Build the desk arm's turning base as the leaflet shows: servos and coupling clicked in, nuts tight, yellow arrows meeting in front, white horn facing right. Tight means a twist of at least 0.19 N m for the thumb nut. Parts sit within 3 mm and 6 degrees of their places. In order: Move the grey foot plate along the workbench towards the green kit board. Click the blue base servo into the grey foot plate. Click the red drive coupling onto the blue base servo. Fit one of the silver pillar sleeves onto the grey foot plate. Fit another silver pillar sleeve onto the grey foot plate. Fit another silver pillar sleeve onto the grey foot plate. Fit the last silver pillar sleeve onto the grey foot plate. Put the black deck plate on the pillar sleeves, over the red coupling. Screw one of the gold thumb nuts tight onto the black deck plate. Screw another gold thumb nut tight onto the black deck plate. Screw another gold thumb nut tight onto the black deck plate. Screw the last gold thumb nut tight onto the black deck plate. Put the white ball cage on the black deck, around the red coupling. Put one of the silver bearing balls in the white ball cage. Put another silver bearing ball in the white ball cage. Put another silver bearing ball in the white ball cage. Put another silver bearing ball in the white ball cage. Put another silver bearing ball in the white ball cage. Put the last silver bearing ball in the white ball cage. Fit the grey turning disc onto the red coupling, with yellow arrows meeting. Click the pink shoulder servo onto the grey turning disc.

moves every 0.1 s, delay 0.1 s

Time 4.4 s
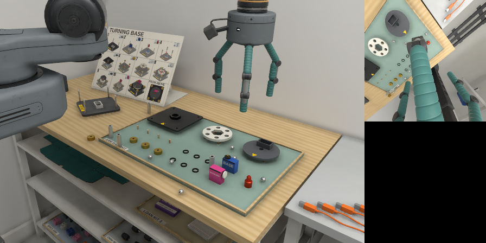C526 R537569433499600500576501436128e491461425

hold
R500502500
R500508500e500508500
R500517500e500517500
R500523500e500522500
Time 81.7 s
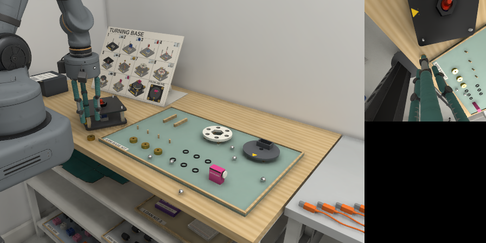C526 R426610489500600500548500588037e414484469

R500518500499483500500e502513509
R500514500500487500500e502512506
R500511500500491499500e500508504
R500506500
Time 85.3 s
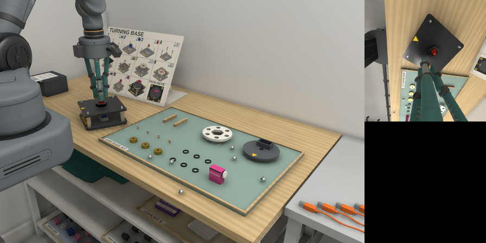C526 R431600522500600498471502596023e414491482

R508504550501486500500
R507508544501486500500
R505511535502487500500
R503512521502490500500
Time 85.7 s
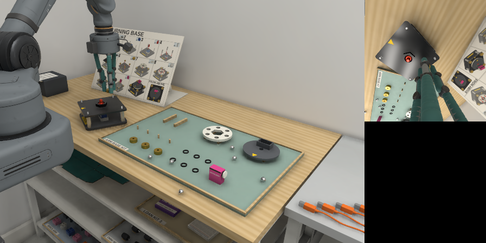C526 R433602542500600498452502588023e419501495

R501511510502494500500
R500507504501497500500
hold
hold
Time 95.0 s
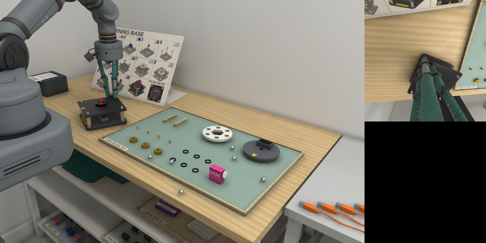C526 R434609546500600500599500484024e416511497

R500500499500556500500
R500500499500556500500
R500500499500556500500
R500500499500555500500
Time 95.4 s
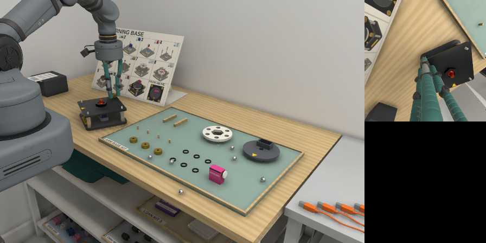C526 R434609546499600500554500416024e415514496

R500500499500555500500
R500500499500556500500e497508497
R500500499500556500500
R500500499500555499500
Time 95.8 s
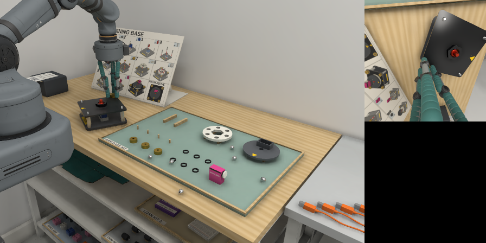C526 R434609546499600500475499403024e414517495

R500500499500555499500
R500500499500556500500
R500500499500556500500e498510499
R500500499500556500500
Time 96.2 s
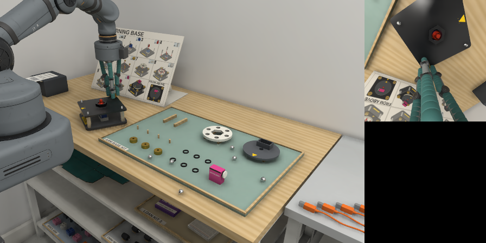C526 R434609547499600500411499454024e413520494

R500500499500555500500
R500501499500548500510
R500500499500510500509
R500500499500468500500
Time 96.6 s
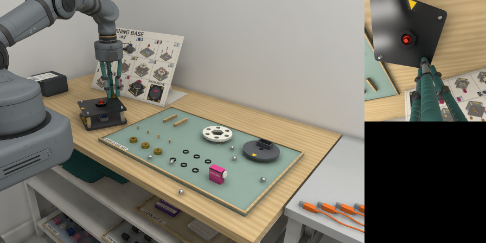C526 R434609546499600500403499522027e413522493

R500500501500448500500
R500500501500445500500e502494502
R500500501500444500500
R500500500500444500500
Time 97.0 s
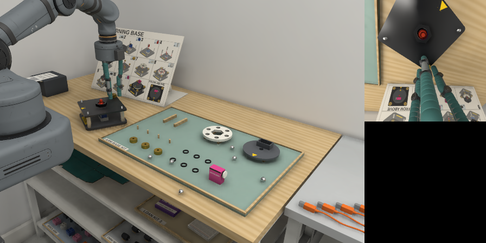C526 R434609546499600500413499451033e413519494

R500499500500444500500
R500500500500445500500e502495502
R500500500500445500500
R499500500500445500500
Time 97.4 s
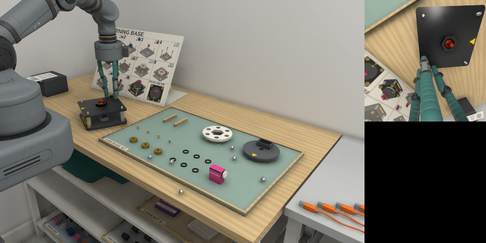C526 R434609546499600500478500402033e414516495

R500500500500445500500
R500500500500445500500e502497502
R501499500500444500500
R500500500500444500500
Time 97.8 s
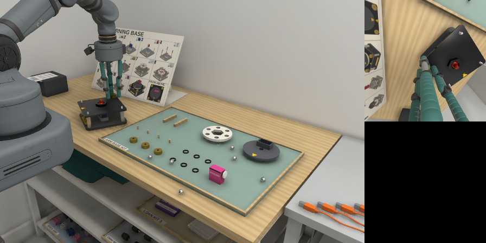C526 R434609546500600500557500418033e415513495

R500500500499445500500
R500500500499445500500
R500500500500444500500
R500500500500444500500e502497501
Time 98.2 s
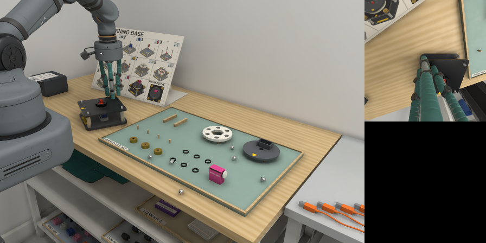C526 R434609546500600500599500487033e416510497

R500499500500445500500
R500500500499445500500
R500500500499445500500
R500500500500445500500
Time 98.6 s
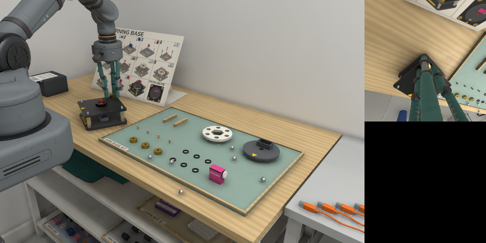C526 R434609546500600500577500564033e418509497

R500500500500445501500
R500500500500445500500e503498502
R501500500500445500500
R499500500500445500500
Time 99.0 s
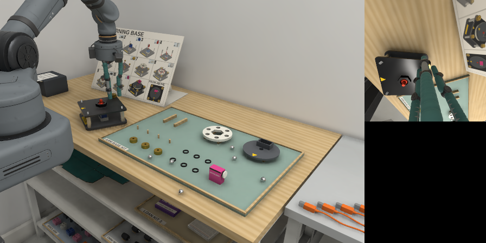C526 R434609546500600500505500600033e419507498

R500500500500444500500
R500500500500448500486
R500500500500466500500
R500500500500485500500
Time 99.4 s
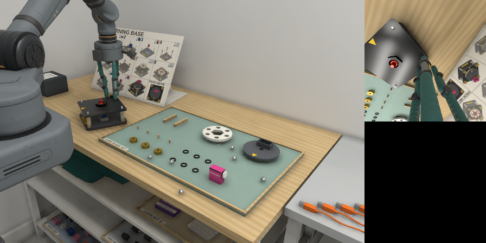C526 R434609546499600500434500575030e421505498

hold
hold
hold
hold
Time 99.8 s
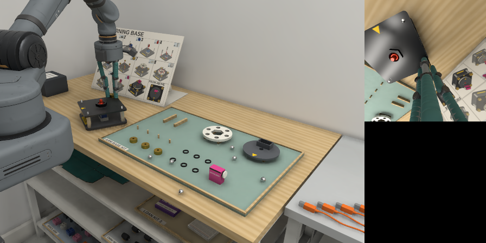C526 R434609546499600500429499570024e421505498

R500500500500523500500
R500500500500546500500e494506499
R500500500500555500500
R500500500500555500500
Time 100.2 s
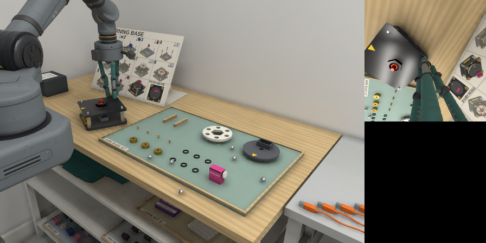C526 R434609546500600500475500597024e419506498

R500500500500556500500
R500499500500556500500
R500499500500555500500
R500499500500556500500e496507499
